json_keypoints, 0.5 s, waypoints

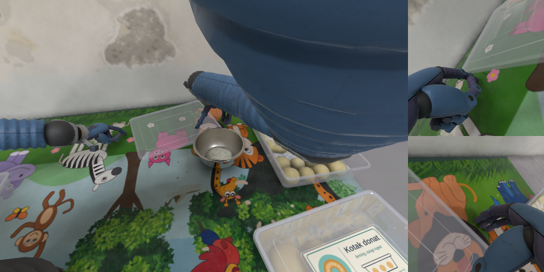R 861 -433 34, 3 20 -98, 39 -91 -17, 116, tips 15 -27 139, 23 111 142, 6 111 142, -10 112 137. L 815 -7 6, 18 -8 -98, -90 40 -19, 0, tips 35 -90 107, 30 -119 142, 5 -30 68, -8 -28 62. Camera 186 -344 572, 74 -6 -67, -12 -99 -5
{"right": {"points": [857.0, -457.3, 151.3, 834.3, -371.8, 45.4, 887.1, -495.1, 22.1], "thumb": [14.7, -27.3, 138.6], "index": [23.1, 111.1, 142.4], "middle": [6.3, 111.0, 142.2], "ring": [-10.1, 111.8, 137.4]}, "left": {"points": [793.7, 2.4, 123.3, 806.1, -2.8, 3.6, 824.1, -10.8, 7.5], "thumb": [34.8, -90.2, 106.9], "index": [29.7, -118.7, 141.9], "middle": [5.4, -30.4, 67.7], "ring": [-8.3, -28.2, 61.6]}}

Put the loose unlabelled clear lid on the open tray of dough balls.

{"right": {"points": [857.6, -456.7, 151.4, 834.9, -371.2, 45.5, 887.8, -494.6, 22.1], "thumb": [14.8, -27.5, 139.4], "index": [23.1, 111.3, 142.4], "middle": [6.2, 110.2, 142.5], "ring": [-10.6, 111.0, 137.8]}, "left": {"points": [809.7, 3.0, 190.5, 832.0, -7.8, 72.7, 849.3, -16.1, 78.4], "index": [30.2, -118.7, 141.9], "middle": [5.4, -30.4, 67.6], "ring": [-8.2, -28.2, 61.5]}}
